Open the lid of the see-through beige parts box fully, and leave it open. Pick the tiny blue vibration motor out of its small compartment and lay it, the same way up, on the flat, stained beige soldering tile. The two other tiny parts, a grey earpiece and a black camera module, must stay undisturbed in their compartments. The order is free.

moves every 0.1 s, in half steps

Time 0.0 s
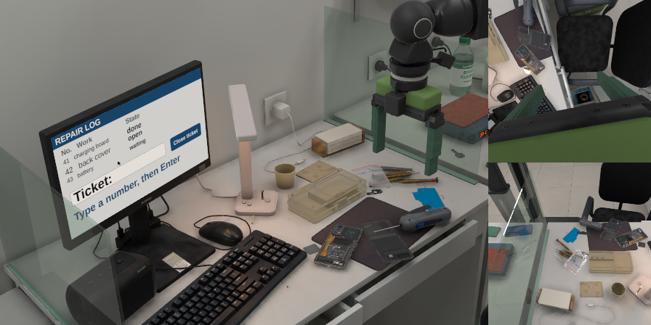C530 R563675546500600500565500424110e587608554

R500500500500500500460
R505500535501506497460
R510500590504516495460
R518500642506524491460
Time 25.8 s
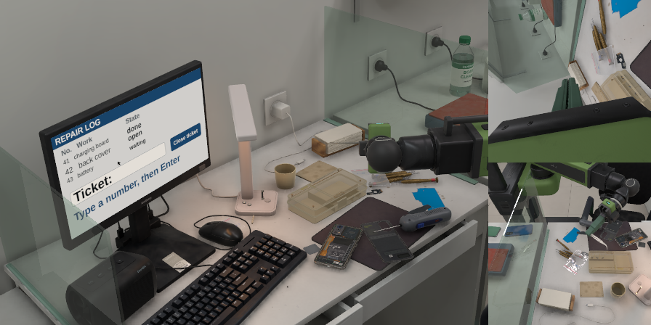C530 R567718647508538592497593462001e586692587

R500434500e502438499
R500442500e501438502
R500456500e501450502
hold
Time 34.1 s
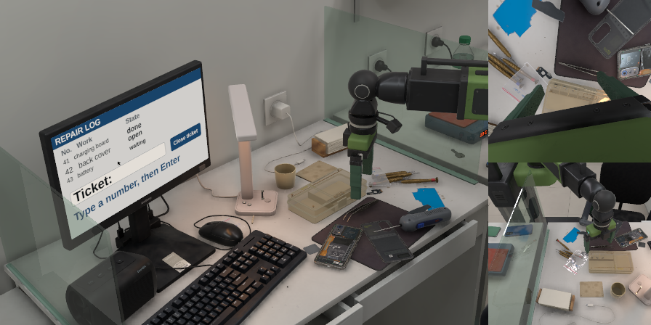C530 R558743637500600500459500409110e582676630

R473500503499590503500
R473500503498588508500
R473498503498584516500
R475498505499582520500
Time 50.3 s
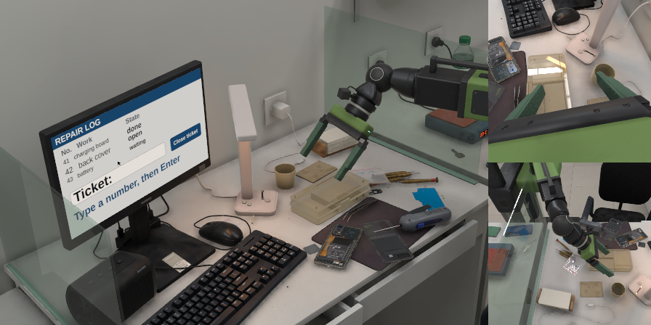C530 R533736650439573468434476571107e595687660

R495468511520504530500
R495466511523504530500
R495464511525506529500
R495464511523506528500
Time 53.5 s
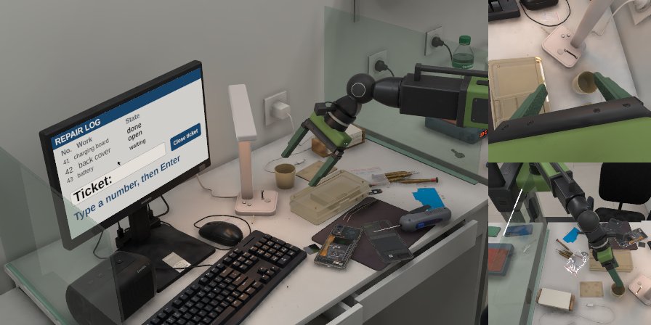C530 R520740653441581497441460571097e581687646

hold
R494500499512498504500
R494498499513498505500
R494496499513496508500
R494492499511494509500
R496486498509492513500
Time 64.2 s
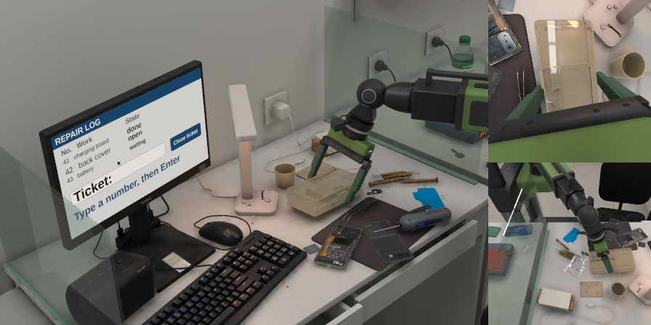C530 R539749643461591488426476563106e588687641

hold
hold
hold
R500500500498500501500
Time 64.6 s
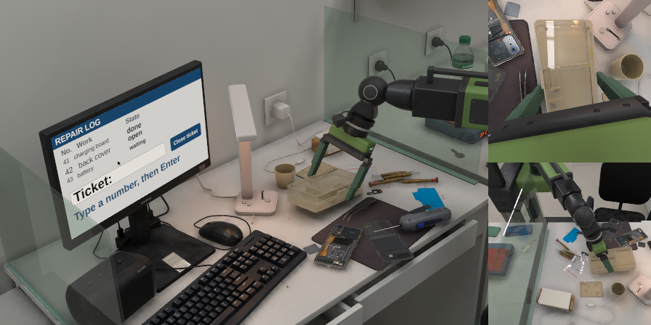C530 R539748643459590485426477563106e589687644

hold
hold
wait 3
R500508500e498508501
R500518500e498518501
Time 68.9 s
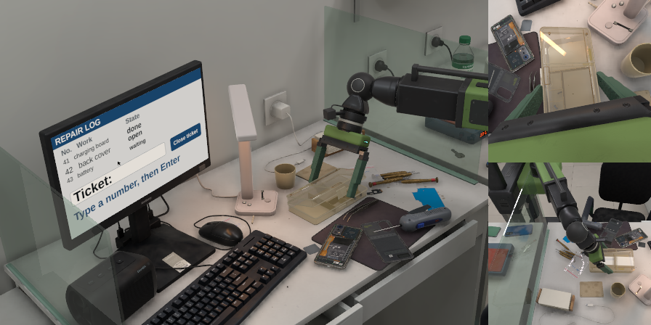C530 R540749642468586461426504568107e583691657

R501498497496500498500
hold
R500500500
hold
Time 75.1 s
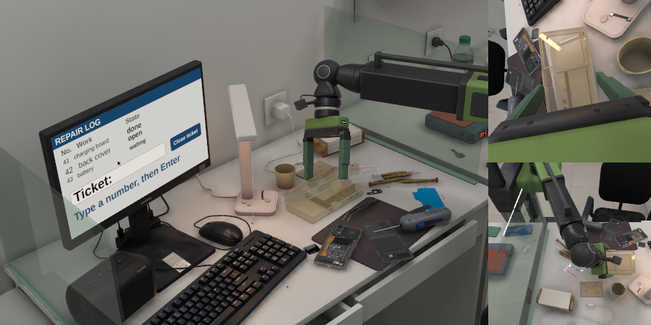C530 R536743646491583445433535565107e565687671

R493492504501508531500
R493490504503508534500
R493490504506506534500
R496490505509506535500
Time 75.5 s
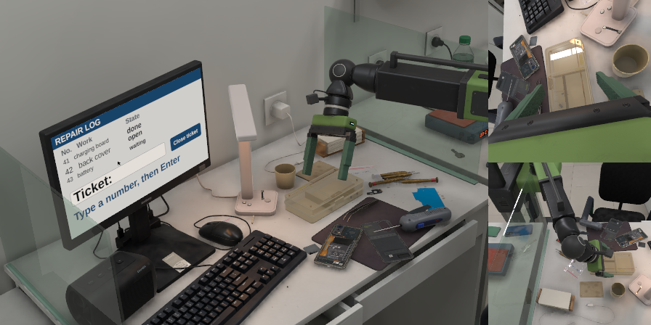C530 R535742647474581448430522568107e574687670

R496490505512504535500
R495488503515504536500
R497486502517502537500
R497484502519502535500
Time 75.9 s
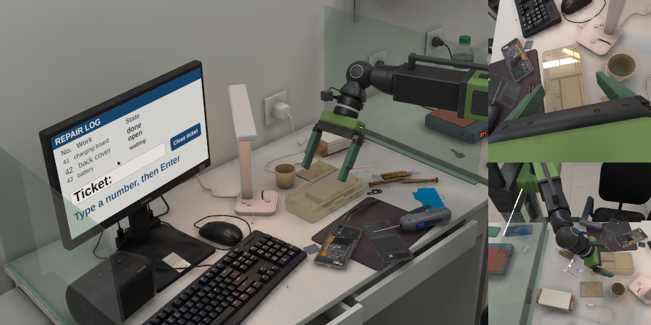C530 R535740647458578454429504571107e585687666

R498480504522502536500
R496478505521502534500
R496474505521502534500
R496472508520502533500
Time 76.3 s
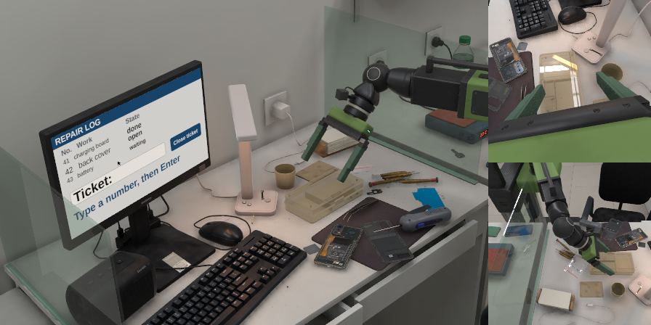C530 R534737648443574463431482570107e594687660

R496470508521504532500
R494468509520504530500
R494466509520504530500
R494464509522504529500
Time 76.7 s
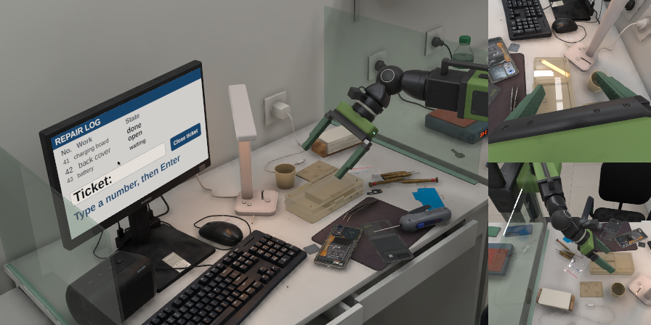C530 R533732649431567472437464569107e601687656

R495464511523504528500
R495466511524504525500
R493468512520504523500
R493472512517504518500
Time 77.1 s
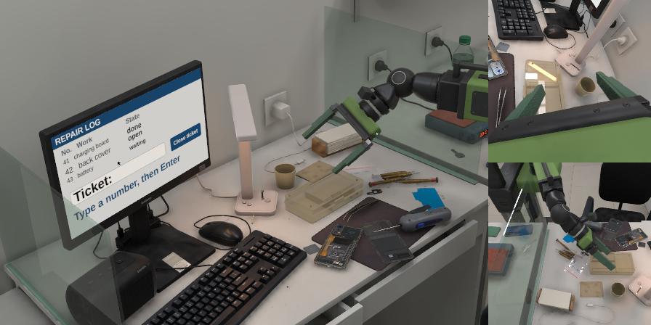C530 R533727651422559481444447564107e607687651

R494480509511504512500
hold
hold
hold
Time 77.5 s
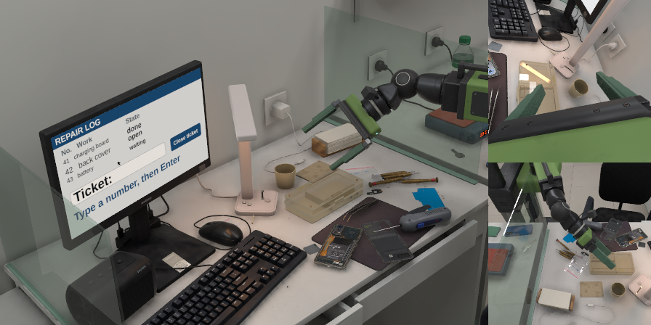C530 R532725652418556485448441562107e608687650

R500498500
hold
R500498500
R500488500e500488500
R500472500e500472500
R500454500e500454500
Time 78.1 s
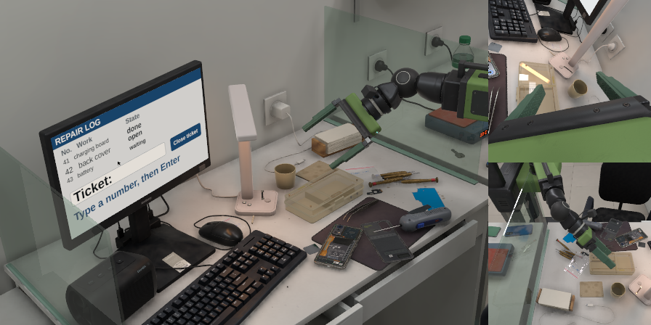C530 R532723652418556485449441562107e609686650

R500442500e500444500
R500442500e500442500
R500454500e500454500
hold
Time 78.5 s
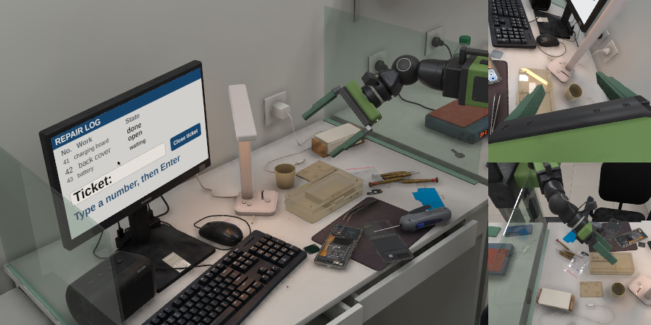C530 R532715652418556485449441562107e609678650

hold
hold
hold
R507548486513508477503
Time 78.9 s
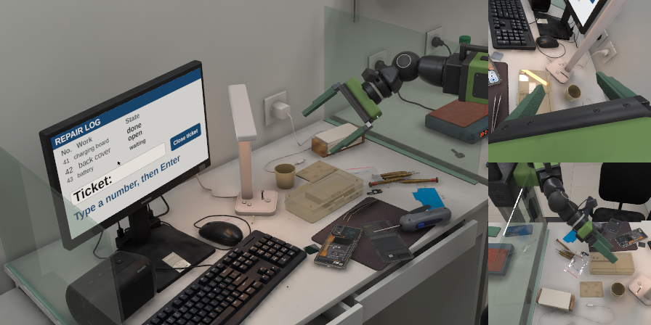C530 R532714652419556485448441562109e609676650

R515590473528518452500
R523616463539526433500
R530614463543530425500
R534596465547532423500
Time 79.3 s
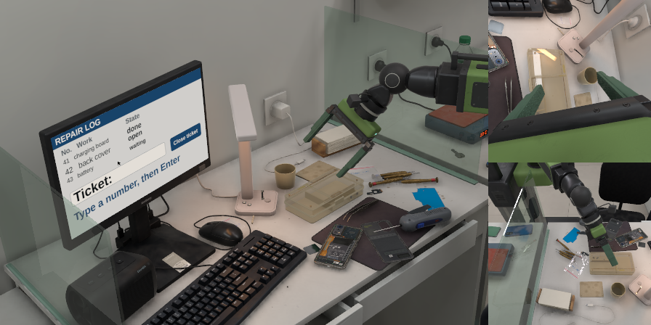C530 R535730646442581506437450559110e600676636

R534570468545532424500
R525540476535524445500
R515518487521516467500
hold
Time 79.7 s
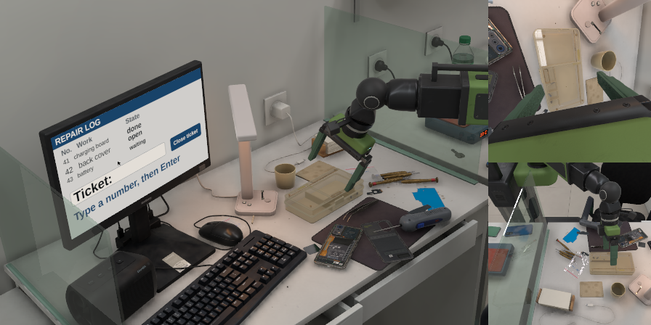C530 R539737643468591527431459560110e585676620

hold
hold
R500500500502500499500
R500500500
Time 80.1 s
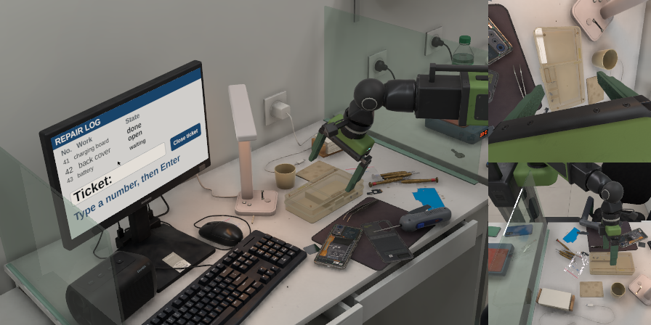C530 R539737643470591528431459560110e584676619

hold
R500502500
R500512500e500512500
R500528500e500528500
R499546498e498544501
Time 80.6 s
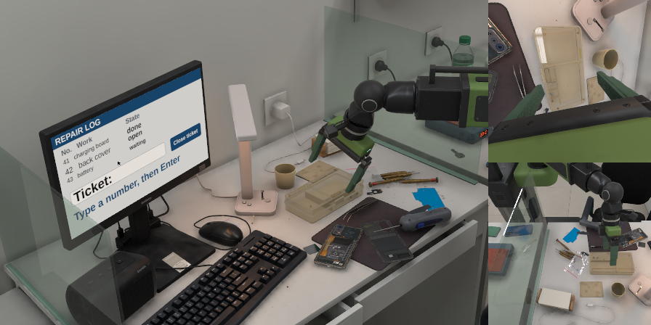C530 R539739643470591528431459560110e584678619

R500558500e498556501
R500558500e500558500
R500546500e500546500
R500528500
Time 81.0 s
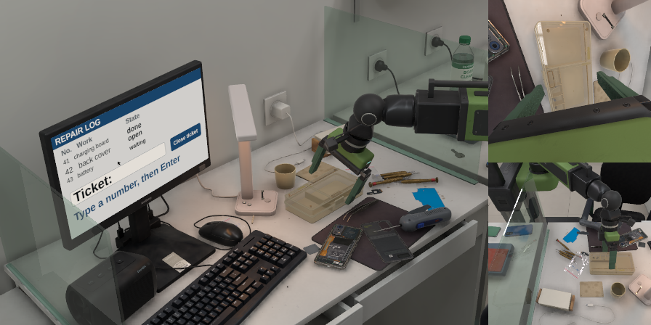C530 R539747643470591528431459560110e584686619

hold
hold
hold
R498502501
R498502504
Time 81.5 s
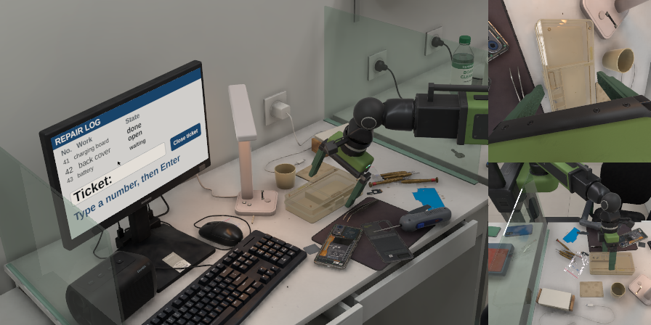C530 R539749643470591528431459560110e584687619

R496502505499500498500
R496504508498500497500
R494508506494500494500
R494510506492500491500
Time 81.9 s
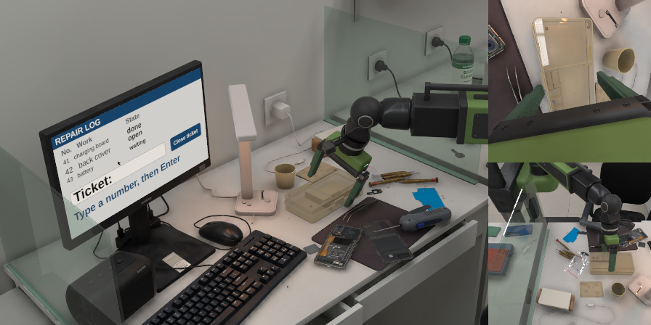C530 R539749644472592527430461560110e582688620

R495512503491500490500
R497512502489500488500
R498510501491498490500
R498508501
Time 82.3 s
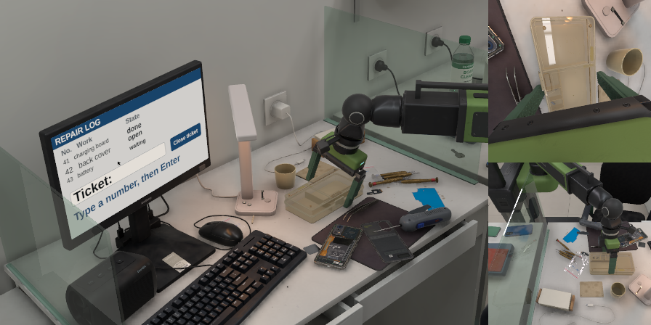C530 R538751644477595522428469562110e578687624

R498504501497500495500
R500502500
hold
hold
hold
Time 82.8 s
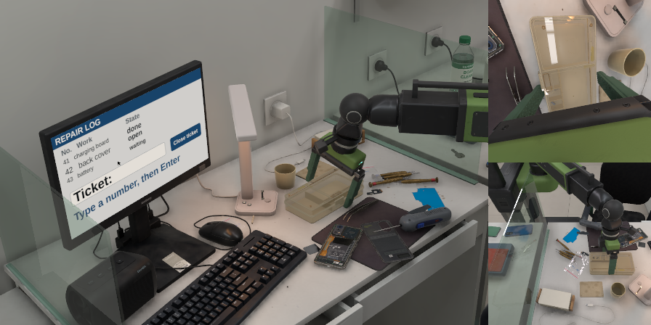C530 R538752644479596521428471562110e577687625

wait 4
R501500497
R502500496500500500480
hold
R501500497
hold
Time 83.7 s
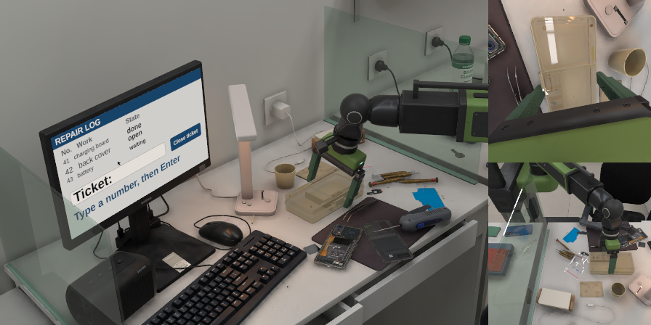C530 R538752644479596521428471562106e577687624

hold
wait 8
R498502501490496507500
R499502503479492512500
R498500501471490517500
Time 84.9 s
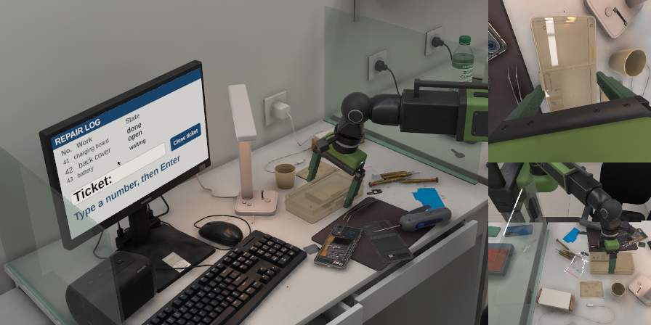C530 R538752644476596516427471563106e578688627

R497496502469490518500
R496490501467490520500
R497484499467490520500
R497480499467490520500
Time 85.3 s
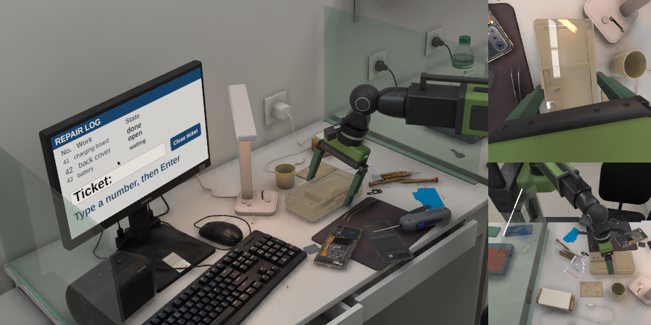C530 R538751644466594499427475563106e584688636

R497478499471492517500
R497482499477494513500
R499488498
hold
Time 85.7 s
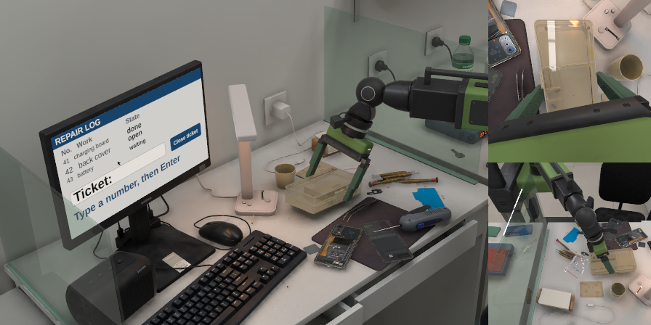C530 R538748644459590485426477563106e588688644

hold
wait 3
R500500500
R500506500e500506500
R500516500e500516500
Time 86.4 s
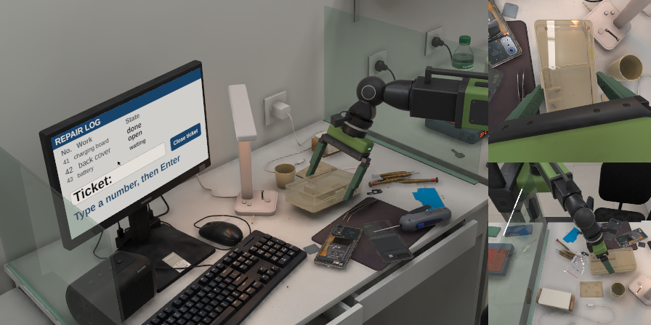C530 R538748643459590485426477563106e588688644

R500522500e500522500
R500520500e500520500
hold
R500504500
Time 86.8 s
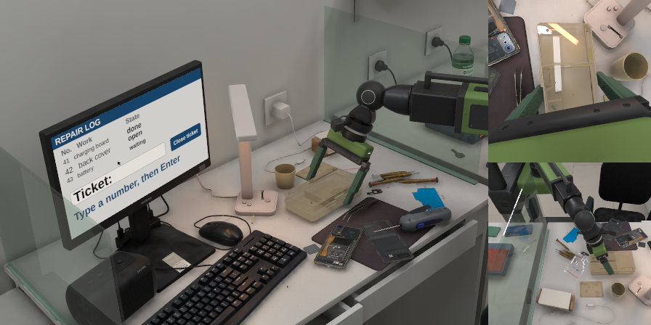C530 R538751643459590485426477563106e588691644

hold
hold
hold
hold
R500500500499500498509
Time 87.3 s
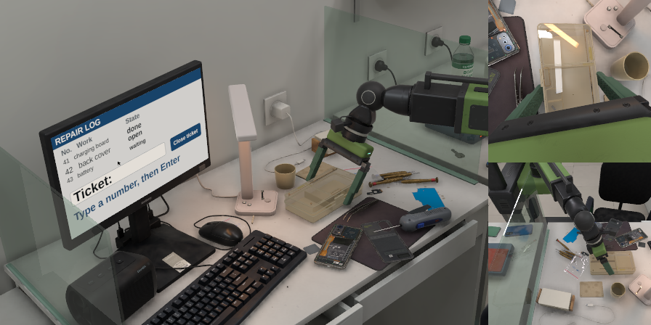C530 R538751644459590484426477563106e588691644

R500500500498500497500
hold
hold
hold
hold
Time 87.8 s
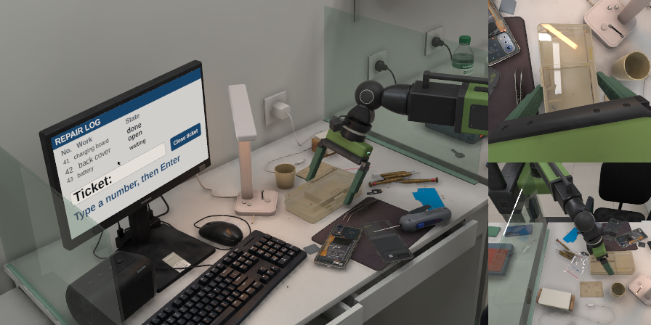C530 R538751644460590483426479564107e587691645

R500500500497500499500
R500498500494500499500
R500498500490500499500
R500496500487498499500
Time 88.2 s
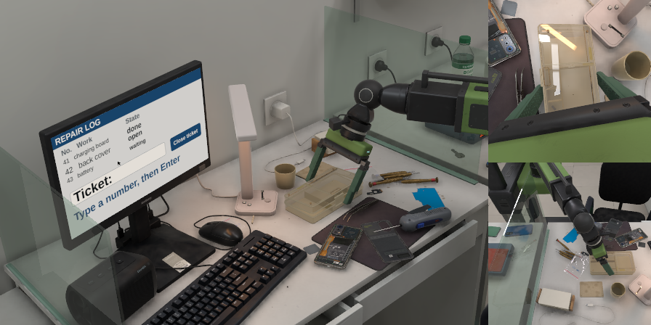C530 R538751644461590481426481564107e587691646

R499494498484498498500
R498494501485498496500
R500494500488500496500
hold
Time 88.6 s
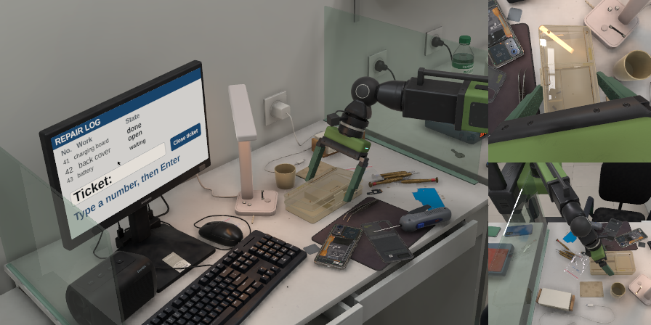C530 R537750644463589474425488565107e585691651

hold
hold
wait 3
R500498500496500498500
R502498499491500497500
